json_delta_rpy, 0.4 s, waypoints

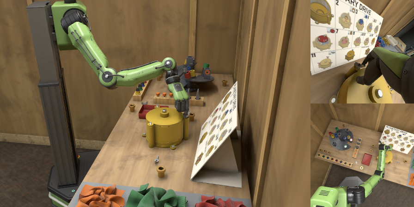R 529 -532 140, 1 0 -100, 20 -98 0, 24, tips 15 21 124, 15 75 125, 6 43 74, -10 40 66. Base. Camera 205 -1721 782, 15 89 -44, 98 -18 -2

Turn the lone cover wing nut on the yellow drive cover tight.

{"arm": {"position": {"x": 7.7, "y": 29.9, "z": -0.5}, "rotation": {"roll": 0.0, "pitch": 0.0, "yaw": 6.4}, "thumb": {"thumb_x": -0.1, "thumb_y": -0.9, "thumb_z": 0.0}, "index": {"index_x": -0.6, "index_y": -1.5, "index_z": -0.3}, "middle": {"middle_x": -0.5, "middle_y": 0.0, "middle_z": -0.1}, "ring": {"ring_x": 0.0, "ring_y": 0.0, "ring_z": 0.1}}, "base": {"forward": -0.1, "left": 0.0, "turn_left": -0.1}}
